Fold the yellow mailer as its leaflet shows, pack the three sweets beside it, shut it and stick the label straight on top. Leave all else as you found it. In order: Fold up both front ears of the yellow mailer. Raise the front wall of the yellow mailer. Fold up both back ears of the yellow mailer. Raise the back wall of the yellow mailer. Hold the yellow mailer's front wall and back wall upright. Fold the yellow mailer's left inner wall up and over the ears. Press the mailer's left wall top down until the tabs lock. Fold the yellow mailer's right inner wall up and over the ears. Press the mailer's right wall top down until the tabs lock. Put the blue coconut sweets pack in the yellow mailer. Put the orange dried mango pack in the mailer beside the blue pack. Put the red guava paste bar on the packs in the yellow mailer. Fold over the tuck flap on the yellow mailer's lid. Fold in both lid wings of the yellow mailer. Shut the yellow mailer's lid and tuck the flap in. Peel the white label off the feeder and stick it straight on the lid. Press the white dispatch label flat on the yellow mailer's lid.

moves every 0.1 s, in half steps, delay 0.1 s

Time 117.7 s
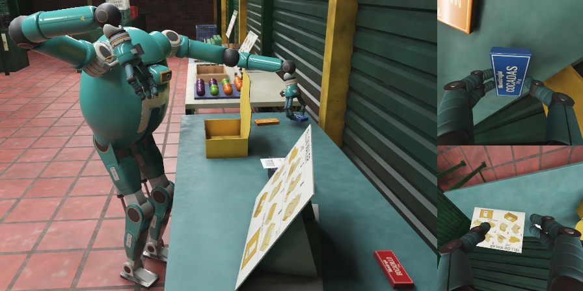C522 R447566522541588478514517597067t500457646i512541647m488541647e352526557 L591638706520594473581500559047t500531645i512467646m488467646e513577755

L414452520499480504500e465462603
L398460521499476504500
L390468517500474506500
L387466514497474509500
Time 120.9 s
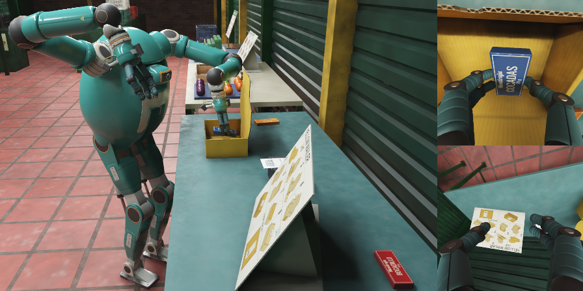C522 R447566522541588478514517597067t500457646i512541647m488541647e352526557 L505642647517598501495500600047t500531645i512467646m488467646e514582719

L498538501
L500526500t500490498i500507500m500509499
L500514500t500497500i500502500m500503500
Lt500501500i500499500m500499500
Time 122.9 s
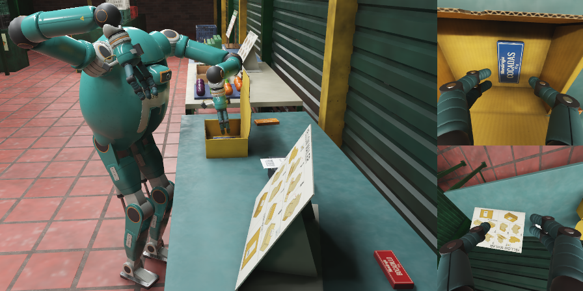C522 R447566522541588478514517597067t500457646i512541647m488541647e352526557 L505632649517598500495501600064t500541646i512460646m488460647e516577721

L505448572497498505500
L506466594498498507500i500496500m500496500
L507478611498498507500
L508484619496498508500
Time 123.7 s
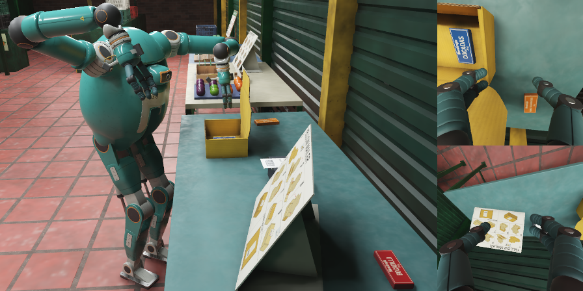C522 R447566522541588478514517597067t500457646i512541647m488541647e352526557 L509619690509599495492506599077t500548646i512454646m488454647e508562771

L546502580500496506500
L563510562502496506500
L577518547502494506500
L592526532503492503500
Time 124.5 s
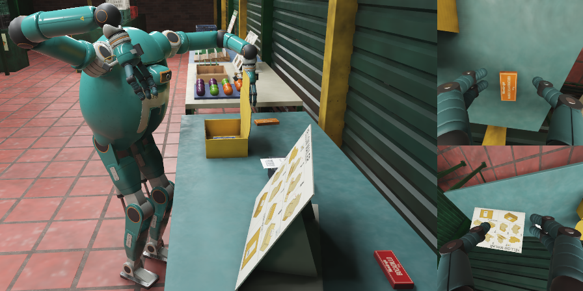C522 R447566522541588478514517597067t500457646i512541647m488541647e352526557 L542627711501600498483503599077t500548646i512454646m488454647e505562776

L592540507505494503500
L560544504
L527546500
L508530498
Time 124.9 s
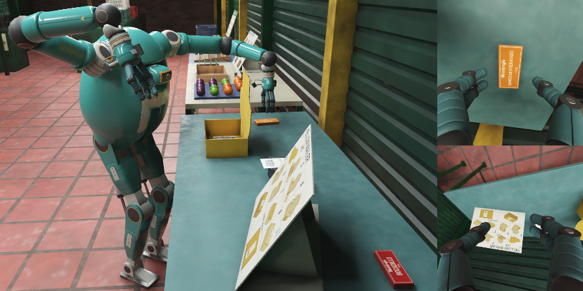C522 R447566522541589478514517597067t500457646i512541647m488541647e352526557 L558636713499600500479500598077t500548646i512454646m488454647e509569768

L500512500
hold
hold
L497530499
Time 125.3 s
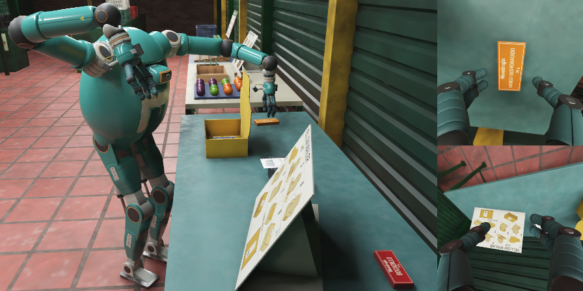C522 R447566522541588478514517597067t500457646i512541647m488541647e352526557 L559638713500600500479500598077t500548646i512454646m488454647e509569768

L496558499t500495500i500505500m500504500
L496560499t500488500i500512500m500512500
L500540500t500488500i500512500m500512500
L499522498t500489500i500512500m500512500
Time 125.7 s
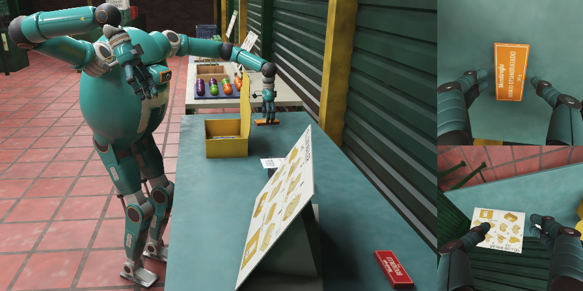C522 R447566522541589478514517597067t500457646i512541647m488541647e352526557 L558647713500600500479500598068t500543646i512458646m488458647e509574767

Lt500488500i500512500m500512500
Lt500499500i500501500m500501500
Lt500495498i500503499m500503499
Lt500489497i500507498m500507498
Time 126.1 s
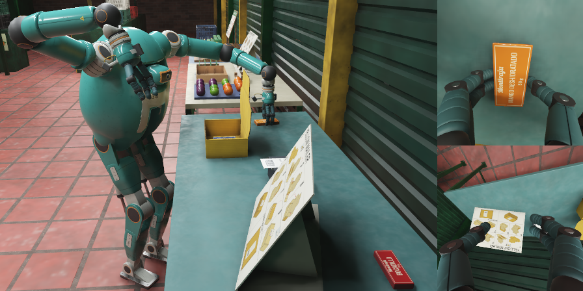C522 R447566522541588478514517597067t500457646i512541647m488541647e352526557 L558650712500600500479500598053t500536646i512466647m488466647e509575766

Lt500485497i500510498m500510498
Lt500486497
Lt500486497i500511498m500511498
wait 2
L498460501
L491420499
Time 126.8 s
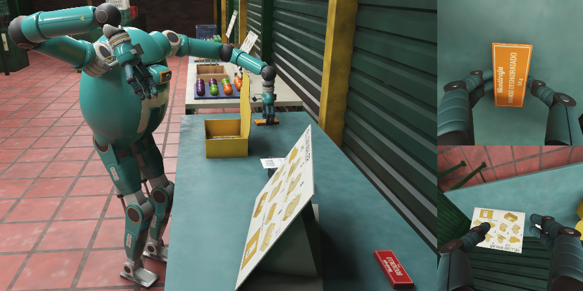C522 R447566522541589478514517597067t500457646i512541647m488541647e352526557 L558647713500600500480500598051t500534645i512466646m488466647e509574767

L467414494496500501500e494448527
L436432489495502504500
L411448484493504504500
L395458478491504505500
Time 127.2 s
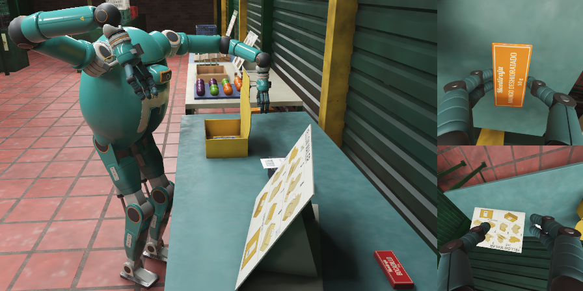C522 R447566522541588478514517597067t500457646i512541647m488541647e352526557 L546632710499600497481503598051t500534645i512466646m488466647e506564774

L388462478489502505500
L388460476489502505500
L394464474491504505500
L400466468491504505500
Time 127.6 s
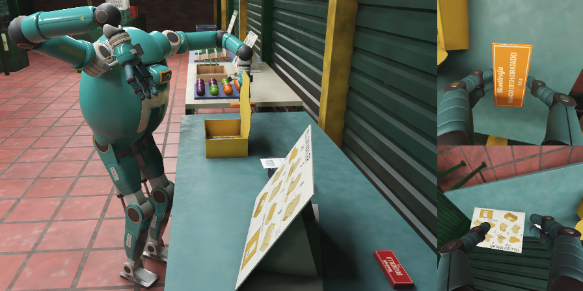C522 R447566522541588478514517597067t500457646i512541647m488541647e352526557 L522624705496599490483510598051t500534645i512466646m488466647e501558782

L412470458493504504500
L427476447497504503500
L446486435499504503500
L463492421501504502500
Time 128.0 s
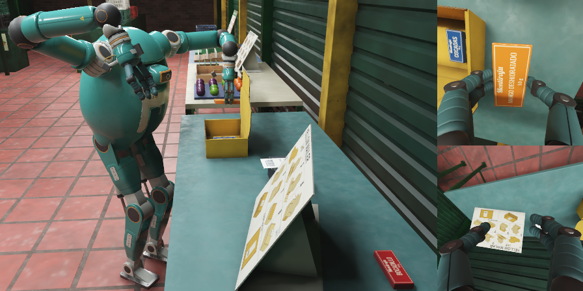C522 R447566522541588478514517597067t500457646i512541647m488541647e352526557 L507619696495599487485512598051t500534645i512466646m488466647e503559779

L480498410504504499500
L492502400506504498500e550534384
L500506393506504498500
L504506390505504496500
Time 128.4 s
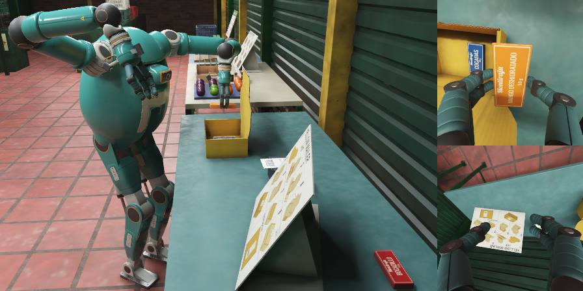C522 R447566522541588478514517597067t500457646i512541647m488541647e352526557 L503619676495599490488510599051t500534645i512466646m488466647e513567759

L504508390505504496500
L505508389507504496500
L505508389507504496500
L505506389505504494500
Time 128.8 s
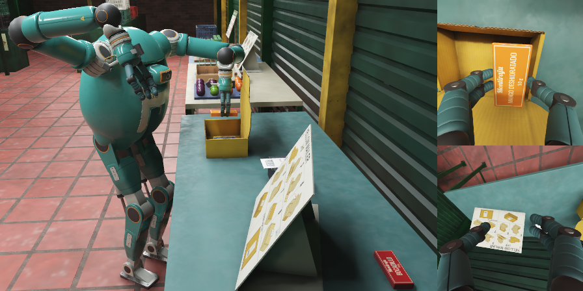C522 R447566522541589478514517597067t500457646i512541647m488541647e352527557 L505621649497600496492504600051t500534645i512466646m488466647e518571725

L504508390505504494500
L504508398505504496500
L501504437
L502500479499502498500
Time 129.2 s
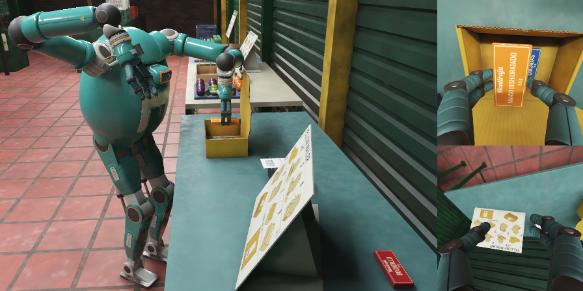C522 R447566521541589478514517597067t500457646i512541647m488541647e352527557 L505622630499600500494500600051t500534645i512466646m488466647e514571706

hold
hold
hold
hold
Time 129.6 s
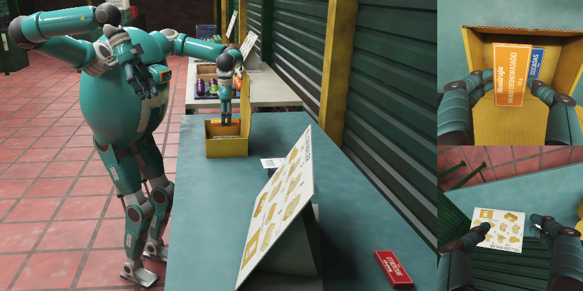C522 R447566522541588478514517597067t500457646i512541647m488541647e352526557 L505622629500600500495500600051t500534645i512466646m488466647e513570703

L504534499
L506568500
L504588501
L502584499e492536500
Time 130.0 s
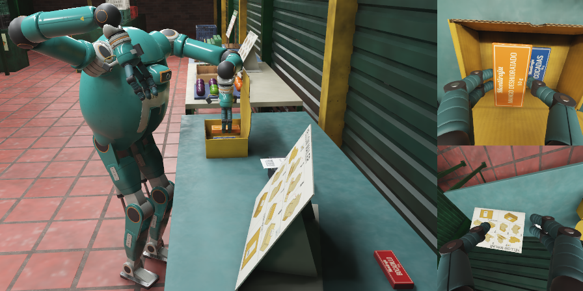C522 R447566522541589478514517597067t500457646i512541647m488541647e352527557 L506632629500600500495500600051t500534645i512466646m488466647e513574704

L498576501
L500558500
L500544500
L500532500t500490498i500508499m500508499
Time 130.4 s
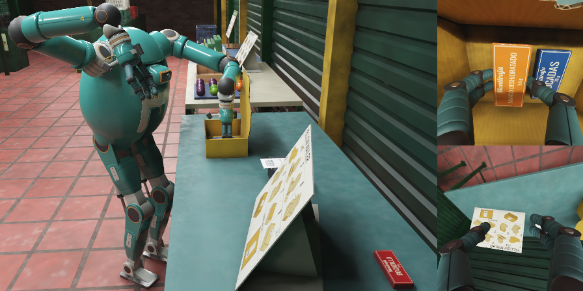C522 R447566522541588478514517597067t500457646i512541647m488541647e352526557 L506647629500600500495500600051t500534645i512466646m488466647e510583704

Lt500497500i500503500m500503500
L500504500t500501500i500499500m500499500
Lt500502500i500498500m500498500
Lt500503500i500497500m500497500
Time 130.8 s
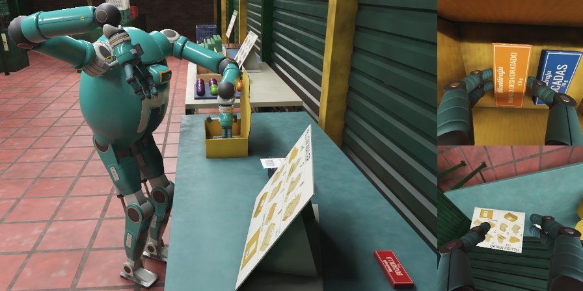C522 R447566522541588478514517597067t500457646i512541647m488541647e352526557 L506650629500600500495500600055t500536646i512465647m488465647e510584704

Lt500504500i500496500m500496500
Lt500507500i500494500m500493500
Lt500508500m500493500
Lm500494500
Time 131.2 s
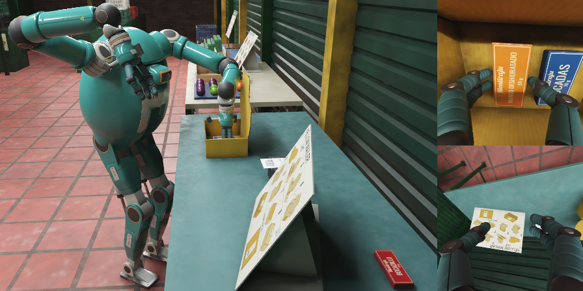C522 R447566522541588478514517597067t500457646i512541647m488541647e352526557 L506650629500600500495500600066t500542646i512460647m488459647e510584704

Lt500502500m500497500
Lm500500499
Lm500501500
Lt500499500
hold
Lt500499500
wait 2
L500458500
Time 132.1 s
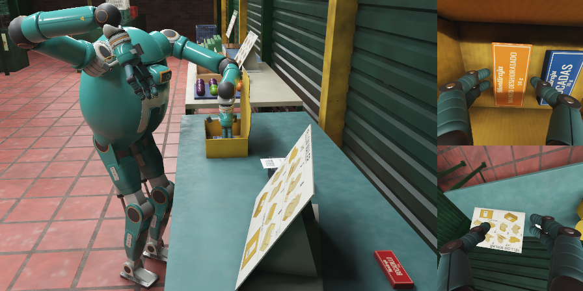C522 R447566522541588478514517597067t500457646i512541647m488541647e352526557 L506650629500600500495500600069t500544646i512459647m488458647e510584704

L500416500
L500400506
L498412521502504499500
L498428542501510497500
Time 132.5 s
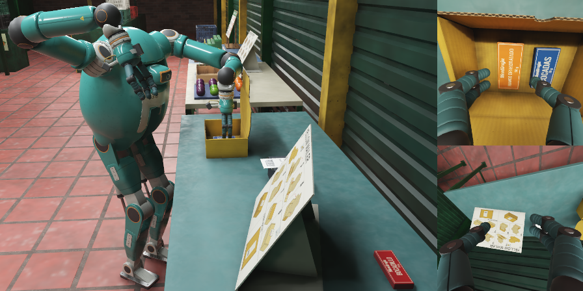C522 R447566522541588478514517597067t500457646i512541647m488541647e352526557 L506631631500600500496500600069t500544646i512459647m488458647e513575706

L497444564499512498500
L494462590499518496500e524474585
L495474606499522496500
L498484614499522496500
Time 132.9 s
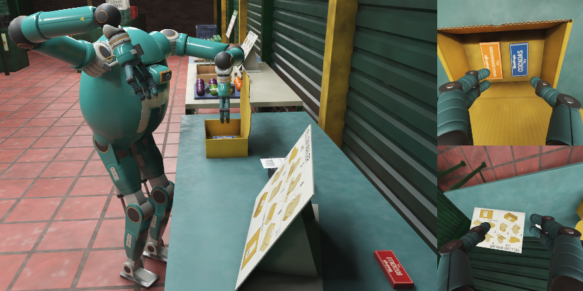C522 R447566522541588478514517597067t500457646i512541647m488541647e352526557 L505622649503600498509502600069t500544646i512458647m488458647e518570723

L503486616499522496500
L510490614501522496500
L516494612501522496500
L525498607501522496500
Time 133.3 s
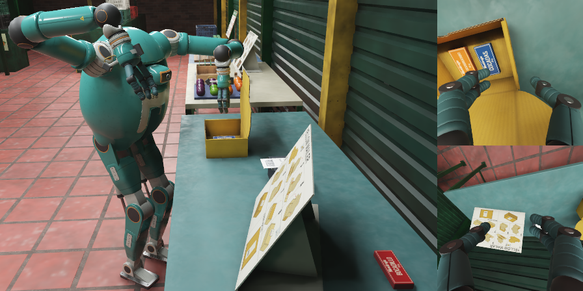C522 R447566522541588478514517597067t500457646i512541647m488541647e352526557 L507619673507600496525502597069t500544646i512458647m488458647e517565749

L531500608501520496500
L535500606500518494500
L536502604500518494500
L539502605501520496500
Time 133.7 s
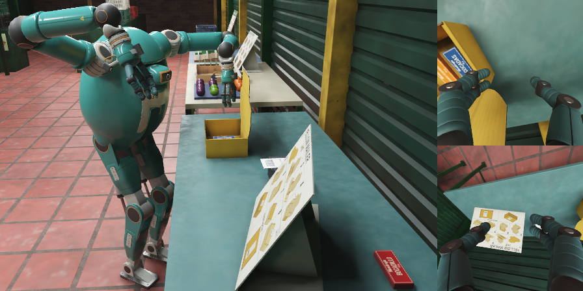C522 R447566522541588478514517597067t500457646i512541647m488541647e352526557 L514619696511599495539501592069t500544646i512458647m488458647e507557774

L537502598499518496500
L523500560499510496500
L508500520
hold
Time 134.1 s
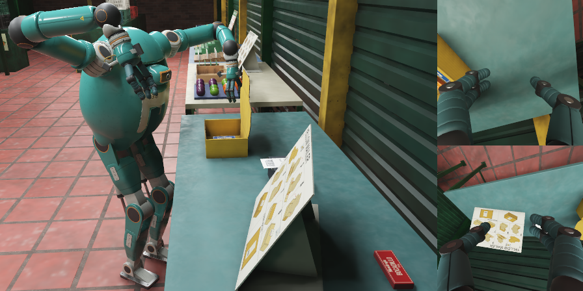C522 R447566522541588478514517597067t500457646i512541647m488541647e352526557 L519619710512599493547500588069t500544646i512458647m488458647e497549786

hold
hold
B500498501
B501496503
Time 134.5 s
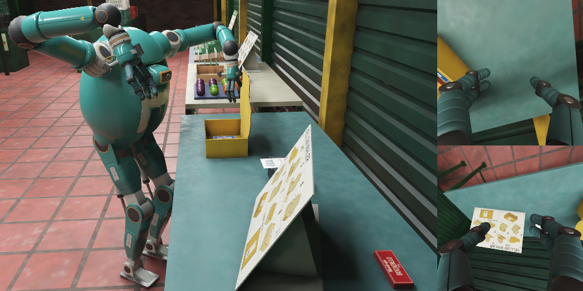C522 R447566522541588478514517597067t500457646i512541647m488541647e352526557 L520619710513599493546500589069t500544646i512458647m488458647e497549786

B501494505
B502491507
B502488508
B503486510
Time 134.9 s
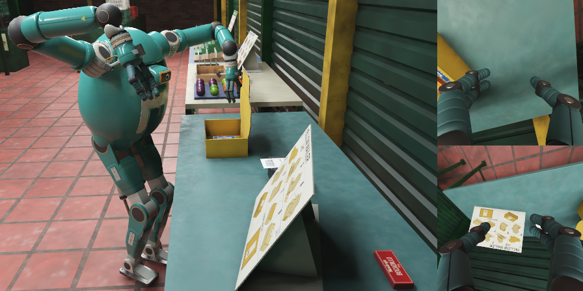C522 R449566519542588479512517598067t500457646i512541647m488541647e354526552 L518619708513599494545500589069t500544646i512458647m488458647e494549784

B503484513
B504481515
B504478516
B505476517
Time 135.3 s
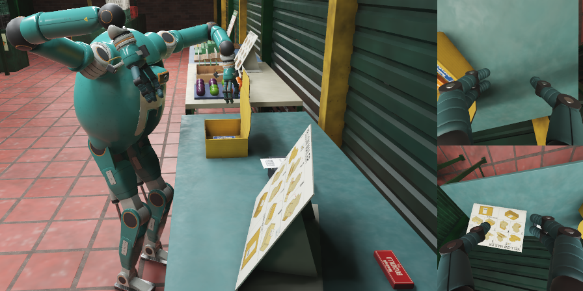C522 R453566513542588481508517598067t500457646i512541647m488541647e357526543 L515619706513599494541500591069t500544646i512458647m488458647e487549780

B505475519
B506473521
B506470522
B506469523
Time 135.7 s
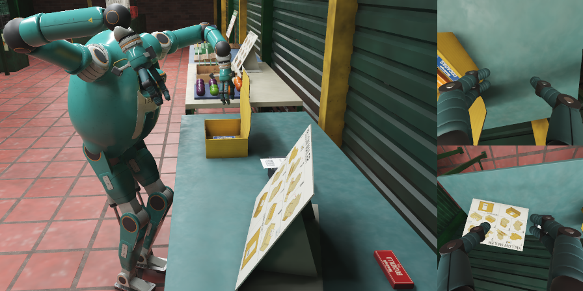C522 R460566507543588483503517598067t500457646i512541647m488541647e361526533 L510619702513599495536500593069t500544646i512458647m488458647e480549775

B507467525
B507466526
B507464527
L500500500 B508463528
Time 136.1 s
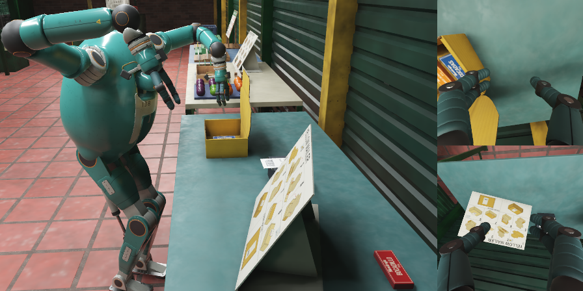C522 R469566497544589486496517598067t500457646i512541647m488541647e368526516 L505619696514599496529500596069t500544646i512458647m488458647e470549767

B508462529
B508461529
B508461529
B509460530
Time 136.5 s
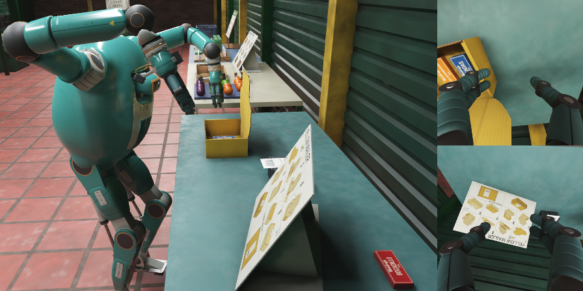C522 R480566487545589490487517598067t500457646i512541647m488541647e378526498 L499619688514599497520500598069t500544646i512458647m488458647e458549757

B509460530
B509460530
B508460530
R500500500499500498500 B508460530
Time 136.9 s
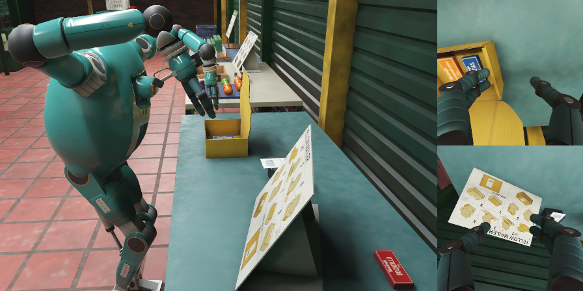C522 R495566477546589495477517596067t500457646i512541647m488541647e394526475 L493619679514599498510500599069t500544646i512458647m488458647e444549741

B508460530
B509461530
B509462529
B508462528
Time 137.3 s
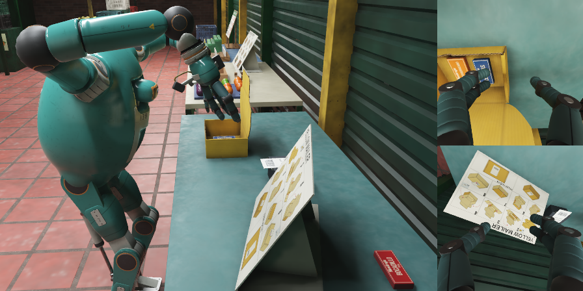C522 R507566470547588498470518594067t500457646i512541647m488541647e404526463 L489619671514599500503500600069t500544646i512458647m488458647e437549731

B507463528
B507464527
B507466526
B507467525
